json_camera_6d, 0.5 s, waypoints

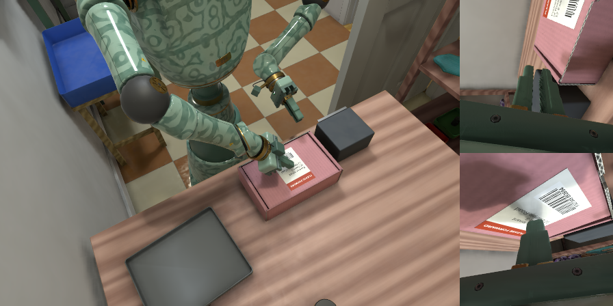R 178 34 931, 73 33 60, -4 -85 52, 0. L 215 -113 975, 48 85 -23, -5 29 96, 10. Base. Camera 930, -9 -52 -85
{"right": {"position": [0.178, 0.034, 0.931], "rotation": [-0.685, 0.404, 0.607, -0.039, -0.851, 0.523], "gripper": 0.000}, "left": {"position": [0.215, -0.113, 0.975], "rotation": [-0.879, 0.443, -0.177, -0.049, 0.286, 0.957], "gripper": 0.010}, "base": [0.000, 0.000, 0.000]}

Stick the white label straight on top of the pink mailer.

{"right": {"position": [0.160, 0.010, 0.961], "rotation": [-0.686, 0.403, 0.606, -0.040, -0.852, 0.522], "gripper": 0.000}, "left": {"position": [0.214, -0.114, 0.975], "rotation": [-0.878, 0.445, -0.177, -0.048, 0.286, 0.957], "gripper": 0.010}, "base": [0.000, 0.000, 0.000]}
